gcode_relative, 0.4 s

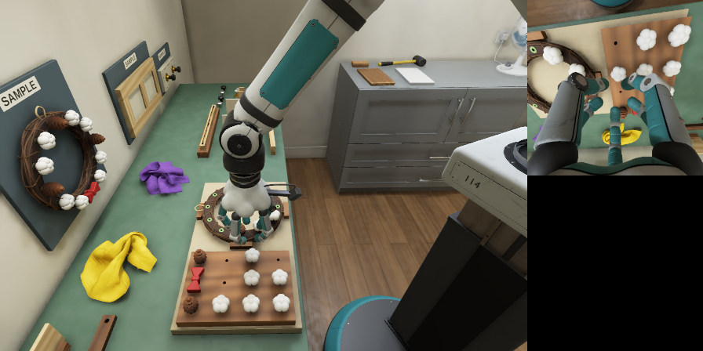R 525 -250 154, 0 -1 -100, 99 11 0, 42, tips 0 -29 147, 27 -9 147, 17 23 147, -17 23 147, -27 -9 146. Base. Camera 657 154 649, -31 -72 -62, -92 40 -1

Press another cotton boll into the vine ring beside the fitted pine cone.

G91 G1 X-0.8 Y8.0 Z-6.9 A0.2 B0.1 C-0.8 S41.7
